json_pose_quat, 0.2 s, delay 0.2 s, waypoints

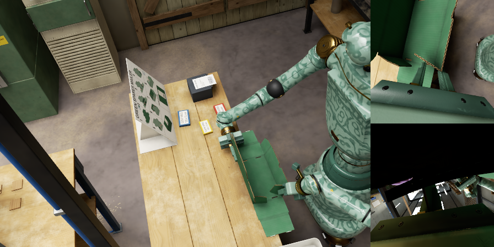R 588 -74 849, 8 98 -17, -99 9 7, 3. L 466 154 845, 35 -43 -84, -91 7 -41, 31. Base. Camera 882 823 2316, -7 -63 -78, -95 29 -15
{"right": {"position": [0.588, -0.074, 0.849], "rotation": [0.458, -0.500, 0.579, 0.452], "gripper": 0.003}, "left": {"position": [0.466, 0.154, 0.845], "rotation": [0.007, 0.621, -0.730, 0.286], "gripper": 0.031}, "base": [0.000, 0.000, 0.000]}

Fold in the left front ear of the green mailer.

{"right": {"position": [0.588, -0.074, 0.845], "rotation": [0.459, -0.499, 0.582, 0.449], "gripper": 0.000}, "left": {"position": [0.457, 0.124, 0.843], "rotation": [0.041, 0.619, -0.745, 0.247], "gripper": 0.007}}
